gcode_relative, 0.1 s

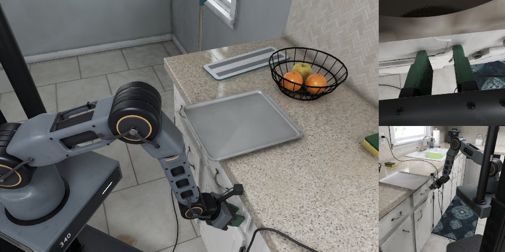R 533 262 774, 61 45 -65, 70 -70 17, 30. Camera 599 -234 1594, -30 67 -68, 91 42 1

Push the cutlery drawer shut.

G91 G1 X1.2 Y1.2 Z0.0 A0.0 B0.0 C0.0 S29.9
